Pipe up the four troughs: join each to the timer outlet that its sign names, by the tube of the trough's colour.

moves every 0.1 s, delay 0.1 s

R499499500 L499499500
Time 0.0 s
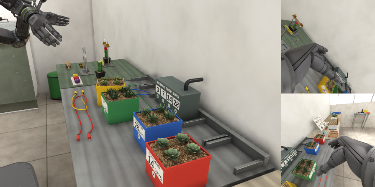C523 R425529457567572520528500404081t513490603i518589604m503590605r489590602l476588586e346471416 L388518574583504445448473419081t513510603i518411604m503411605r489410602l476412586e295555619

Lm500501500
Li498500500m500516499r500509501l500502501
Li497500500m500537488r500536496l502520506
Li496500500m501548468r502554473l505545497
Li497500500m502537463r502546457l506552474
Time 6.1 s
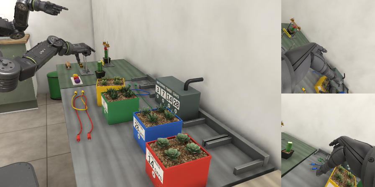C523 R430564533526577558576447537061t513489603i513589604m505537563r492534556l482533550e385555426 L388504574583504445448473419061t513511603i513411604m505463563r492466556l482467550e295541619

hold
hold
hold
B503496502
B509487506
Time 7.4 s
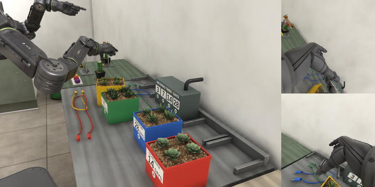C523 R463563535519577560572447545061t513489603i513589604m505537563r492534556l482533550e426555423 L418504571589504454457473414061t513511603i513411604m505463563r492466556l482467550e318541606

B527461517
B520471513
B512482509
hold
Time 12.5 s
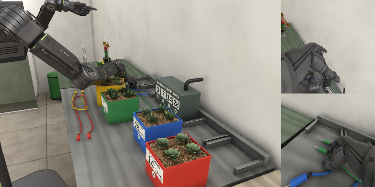C523 R484619565490593535597500526007t514525591i515554592m505536563r492534556l482533551e441571471 L432504571591504459461473412061t513511603i513411604m505463563r492466556l482467550e332541600

Ri501495500
Ri501495500
Rt500501500i500495500
Rt500503500i500495500
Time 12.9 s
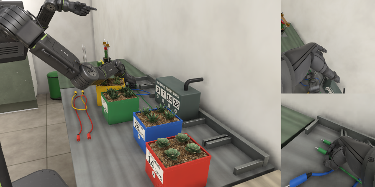C523 R485619565490593535597500526001t514528591i516548592m505536563r492534556l482533551e441571471 L432504571591504459461473412061t513511603i513411604m505463563r492466556l482467550e332541600

Rt501504500i500499500
Rt501505499
Rt501503498i501496498m500500499l500500499
Rt501506496i501492496m500500498r500500498l500500498
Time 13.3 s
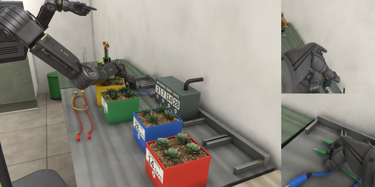C523 R485619565491593535597500526000t514530591i515547593m505536563r492534556l482533551e441571471 L431504571591504459461473412061t513511603i513411604m505463563r492466556l482467550e332541600

Rt501509494i502488493m500500497
Rt501510494m500500497r500500497l501500498
Rm500500497l501500498
Rm500500497r500500498
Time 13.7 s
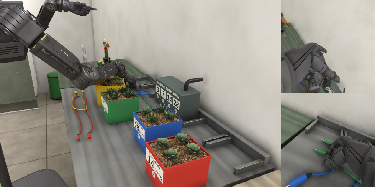C523 R485619565490593535597500526000t514530590i516545592m505536560r492534554l482533549e441571471 L432504571591504459461473412061t513511603i513411604m505463563r492466556l482467550e332541600

Rr500500498l500500498
Rt501507496i500493496m500500497r500500498l500500498
Rt501505498i500495498r500500498
Rm500500497r500500498l500500498
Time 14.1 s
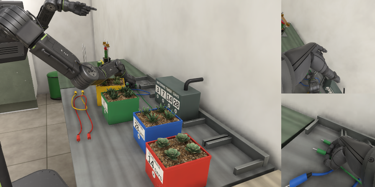C523 R485619565491593535597500526000t514530590i516545592m505536557r492534551l482533546e441571471 L431504571591504459461473412061t513511603i513411604m505463563r492466556l482467550e332541600

Rr500501498
Rm500501498l500501499
R499498499t501507497i501493496 L498500499
R499494499t502512494i503489493m500501500r499501499 L490504500502504502500
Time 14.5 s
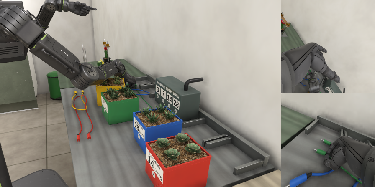C523 R485619565491593535597500526000t514529591i516545592m506537554r492534549l482534544e441571471 L431504571591504459461473412061t513511603i513411604m505463563r492466556l482467550e332541600

R499487499t503517490i504485489l500501499 L481510501503508505500
R499476499i504484488 L469516502505513508500
R497467501t503518489m500500499r500501499e510491499 L461521503507515509500
R487460507498504504500t502516491i503486490r500501499 L458523504508518510500
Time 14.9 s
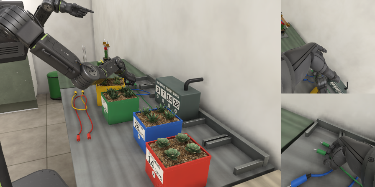C523 R485614565491593535597500526000t514530591i516544592m506538554r491535548l482535544e442570471 L425508571586511450454474415061t513511603i513411604m505463563r492466556l482467550e324540602

R476459512496508507500t502515492i503487491 L461524505508518510500
R470465516495510509500t503516490i504485489 L469520506508516508500
R470473516495510510500t503519488i504483487 L477517506507514507500
R470477518495508510500t504522485i505481484e511474525 L482515506507512506500
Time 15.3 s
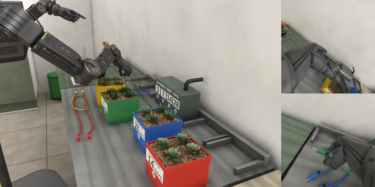C523 R477600569487594532598508517000t514530591i516544592m506537553r491536547l482535543e443567475 L411517572572525436441476423061t513511603i513411604m505463563r492466556l482467550e303535602

R467477519495509511500t504523484i505480483e532443524 L485517508507513507500
R464474519495511512500t505524482i506479481e539421528 L487520510509515507500
R461472518494514515500t505526479i506477478e527416534 L489523513510517508500
R459470519494515516500t506527477i507476476e510424537 L490524514511518508500
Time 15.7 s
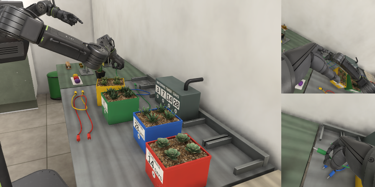C523 R464592576478593529598521505000t514531591i516544592m506537553r491536547l482535543e450552484 L406523575559537428431477432061t513511603i513411604m505463563r492466556l482467550e295532600

R458468521495515517500t506527478e496437540 L490524515512518507500
R456467522496514517500e487448539 L491524515512518506500
R456468522497513517500t506527478e482456535 L491524515513518506500
R457469521498512516500i507475476e480461530 L492524514513518506500
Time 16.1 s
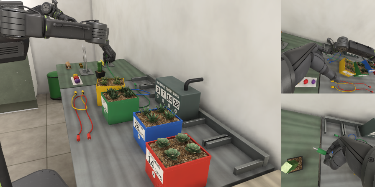C523 R449582584465589529591540486000t514531591i516544592m506537553r491536547l482535543e451529497 L402533581539551423419479445061t513511603i513411604m505463563r492466556l482467550e295532600

R463473518499511514500e481468525 L493525514513518505500
R469477515500509511500e484477519 L495525515514518505500
R480485509500506507500e488486513 L500525517514518504500
R490492504501503504500t505523482i506478481m500501499r500501499l500501499e493494506 L505524519514518503500
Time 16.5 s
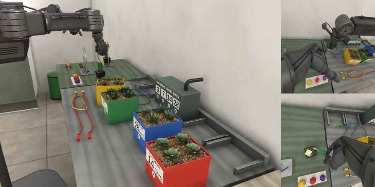C523 R435573590456583533581553475000t514531591i516544592m506537553r491536547l482535543e445517506 L399542587518565426410481461061t513511603i513411604m505463563r492466556l482467550e298535601

Rt504520487i505481486m500501498r500501498 L512525521514517503500e529500506
Rt503516491i503485490 L518526522514517502500e532495507
Rt503515491m500500499r500500499 L522524524515517502500e534488507
Rm500500501 L523524525514516501500e537486506
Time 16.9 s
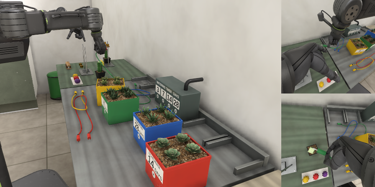C523 R434572591454582534579555474000t514531591i516544592m506538551r491537546l482536542e444515507 L403552595501576435404483478061t513511603i513411604m505463563r492466556l482467550e308535602

L520521522513514500500e533488504
R499499498 L517517518510511499500e528488503
L511510511507507499500
hold
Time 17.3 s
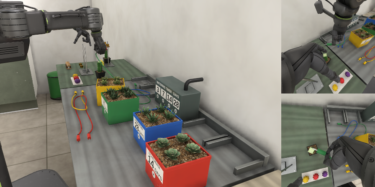C523 R434572591454582534579555474000t514530591i516544592m506538552r492536546l482536542e444515507 L409559604491584447401484493061t513511603i513411604m505463563r492466556l482467550e319531604

hold
L500499499501500500500
hold
hold
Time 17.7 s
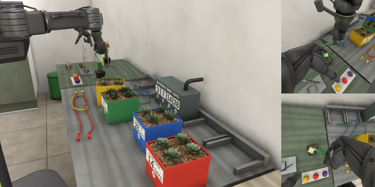C523 R434572591454582534579555474000t514530591i516544592m506538552r492536546l482536542e444515507 L410560605490586449401485494061t513511603i513411604m505463563r492466556l482467550e321530604

hold
hold
R500499498
R501499497 L499498497
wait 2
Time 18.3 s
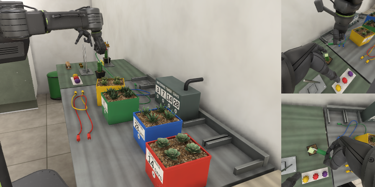C523 R434572591454582534579555474000t514530591i516544592m506538552r492536546l482536542e444515507 L410560605490586449401485494061t513511603i513411604m505463563r492466556l482467550e321530604

hold
L500499498
B497500494
B491500481
R499499497500500500500 B483500464
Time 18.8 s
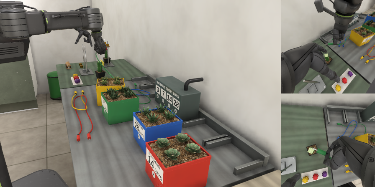C523 R435572591454582534579555473000t514530591i516544592m506538552r492536546l482536542e444515506 L410560604490586449401485494061t513511603i513411604m505463563r492466556l482467550e321530604

B475500449
B470500437
B467500431
B466500429
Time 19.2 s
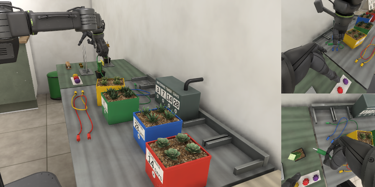C523 R442572571459582540575555463000t514530591i516544592m506538552r492536546l482536542e440515486 L420560588483586451401485508061t513511603i513411604m505463563r492466556l482467550e331530600

B467500433
B472500441
B478500454
B486500470
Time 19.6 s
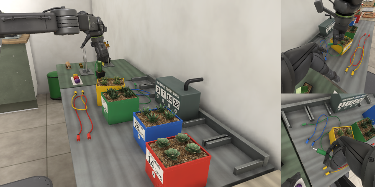C523 R447572541468582547566555449000t514530591i516544592m506538552r492536546l482536542e429515458 L429560561474586456405485527061t513511603i513411604m505463563r492466556l482467550e345530591

B494500485
B503499488
B512499477
B520498459
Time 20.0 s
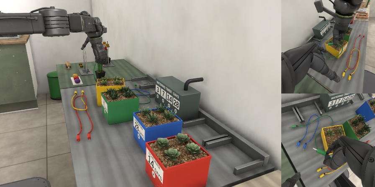C523 R449572531471582549563555445000t514530591i516544592m506538552r492536546l482536542e426515450 L432560553471586457407485533061t513511603i513411604m505463563r492466556l482467550e350530587

B526497444
B530495435
B532495430
B532495430
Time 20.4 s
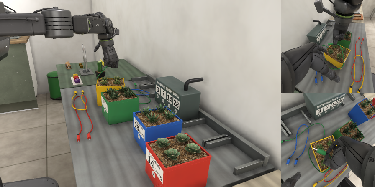C523 R468572514478582552554555436000t514530591i516544592m506538552r492536546l482536542e432515437 L454560538465586462413485546061t513511603i513411604m505463563r492466556l482467550e378530584

Rt503518489i503484488r500500501 B529496436
Rt504522485i504484487 B525497446
Rt504521486i504483485 B518498460
Rt505523484i505481482 B499500502
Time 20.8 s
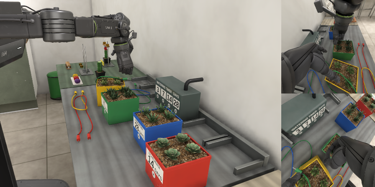C523 R487572488488582556541555427000t514533590i517540591m506538552r492536547l482536542e438515418 L478560514458586469423484561061t513511603i513411604m505463563r492466556l482467550e411530574

Rt504519488i504486488m500499501l500499501
Rt503514491i502490491m500499502r500499501
Rt503512492i502491492m500499503r500499502l501499502
Rt503514491i503489491
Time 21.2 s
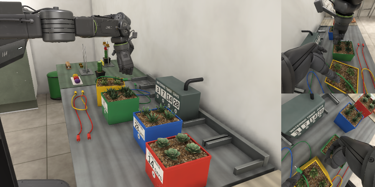C523 R484571489489582555542554428000t513535590i516541591m506538553r492536547l481535543e438515418 L475559516459586469422485561061t513511603i513411604m505463563r492466556l482467550e410529575

Rt505520484i505484484m500500501
Rt505520483i505483483m500500499r500500499l500500499
Ri505484483r500501499
Rt505519483m500501498r500501498
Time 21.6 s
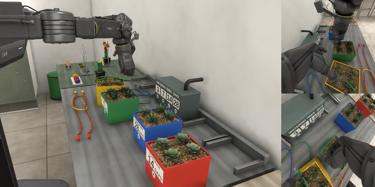C523 R487573488488582556541555428000t513535590i516541591m506537555r492535549l482535544e438515419 L479560514458585469422484561061t513511603i513411604m505463563r492466556l482467550e411530574

Ri506485484
R500500498t505518484
Rt505517484i506485485l500501500
Ri506486485
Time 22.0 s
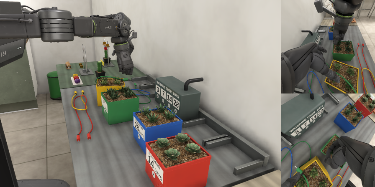C523 R486572489488582555542555428000t513535589i516542590m506538553r492536547l482535543e438515419 L477560515459586469422485561061t513511603i513411604m505463563r492466556l482467550e411530574

Rt504516484
Ri505487486
Rt504515486i505488487
Rt503511490i504492491m500500498r500501498l500501498 B500497503
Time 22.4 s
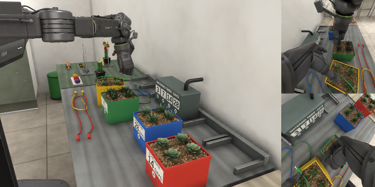C523 R486572488488582556542555428000t514535588i517541589m506538553r492536547l481535543e438515419 L477560515459586469422485561061t513511603i513411604m505463563r492466556l482467550e411530574

Rt502506494i503495495 B501491510
Rt501501498i502500499 B501483520
Rt500496501i501504503m500501498r499501498l500501499 B502475530
Rt500495502i501505504m500500501r499500501l500499501 B502468539
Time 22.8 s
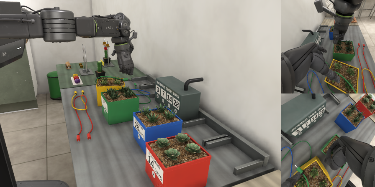C523 R486572490486582555544555429000t514534587i517542588m506538551r492537545l481536541e439515418 L476560516460586468421485559061t513511603i513411604m505463563r492466556l482467550e408530572

Rt500497501i501503502m500499503r500499503l501498503 B503461548
Rt500494502i499505502m500498508r500498506l501497506 B504454556
Rt500499502i499501501m500498511r500497509l501497508 B506448563
B506443569
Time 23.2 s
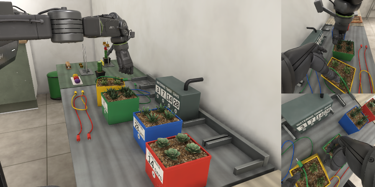C523 R483572492479582553553555435000t514530588i518547591m506537554r492536548l482535544e447515416 L470560517464586463414485548061t513511603i513411604m505463563r492466556l482467550e395530564

Rt500501501r500499505 B507438574
Rt500502500i499498500 B507435579
Rt500503500i499497500 B508432582
Ri500497500 B508431584
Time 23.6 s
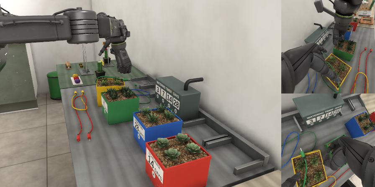C523 R479572496469582547565555448000t514529590i517547592m506536562r491534555l482533550e459515414 L461560518473586456405485528061t513511603i513411604m505463563r492466556l482467550e378530548

Rt500503501i500497500 B508430585
Rt500503501 B508431584
Rt501503500 B508432583
Rt501504500 B508434580
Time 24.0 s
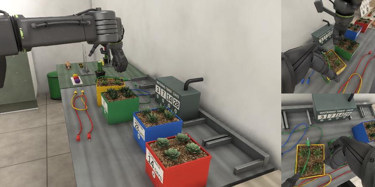C523 R472572500458582538576555465000t514532591i516544592m506536562r492534556l482533550e473515415 L450560516484586451401485505061t513511603i513411604m505463563r492466556l482467550e361530526

Rt502511493i502489492m500500499r500500499l500500499 B508437576
Rt503519486i504481484m500500497r500500497l501500498 B507441571
Rt502514490i503485489 B505446566
Rt501508494i502490493m500500497l501501498 B504451559
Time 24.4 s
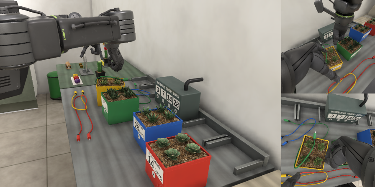C523 R467572502451582528582555483000t514535590i516543592m506536561r492534555l482533549e486515420 L441560513496586449403485483061t513511603i513411604m505463563r492466556l482467550e352530502

Rt501503498i501495497m500500497r500500498l501500498 B504458551
Rt501500498i501497498r500500498 B503465543
Rm500500497r500500498l500500498 B502472534
Rt500501499i500498499r500501498 B501480524
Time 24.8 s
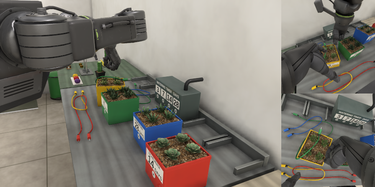C523 R462572502447582520583555496000t515534590i517543592m506536558r492534552l483533547e494515424 L435560509504586449407485468061t513511603i513411604m505463563r492466556l482467550e349530485

Rm500501499l500501499 B501488514
Rl500501500
Rm500500501r500501500
hold
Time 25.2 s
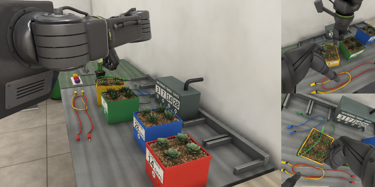C523 R461572502446582518583555500000t514533590i517542591m506537556r492534550l482534545e496515426 L434560508506586449408485463061t513511603i513411604m505463563r492466556l482467550e349530480

hold
hold
hold
R510490498501498497500i500499499m500500501r500500501e501489499 L505500499502495500500t500496501i500504501
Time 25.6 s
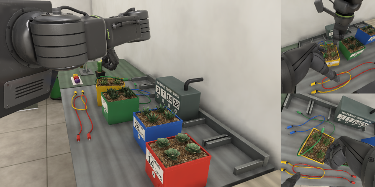C523 R460572503446582517584555500000t514533590i517542591m506536557r492535550l482534546e496515426 L433560508506586449408485463061t513511603i513411604m505463563r492466556l482467550e349530480

R521481499501496494500t500498500i500504500m500500502r500500502l500500501e502474497 L509502500503490500500t500492501i500509500
R534469499502493491500t500492500i499511500m499500504r500498503e505462494 L515505500505484500500t500489497i500510497
R542462499503492489500t500489502i498513501m499500505r500498503l500500501e505455490 L519506499507481500500t500488491i500512489
R547457499504491487500t500491501i498510500r500499503l500500501e506458488 L522506499508478501500t500488487i500511487
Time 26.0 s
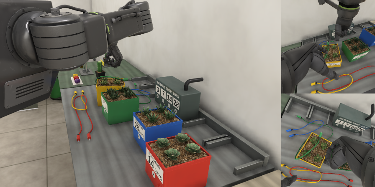C523 R466567503450585516587550504000t514531590i516546591m506536559r492534552l482534546e498508425 L436561509511587452412486454049t513503604i513420604m505463563r492466556l482467550e348530480

R549457498504490486500l500500501e508465486 L523506500508478501500t500490489i500510490
R548461496505489485500l500500501e513474484 L523506500507477502500t500489494i500510496
R546467494506488485500l500499503e517479481 L523506501507477502500t501490497i501510499
R540476490507487484500e519482479 L523506500507477503500t501490499i501510500
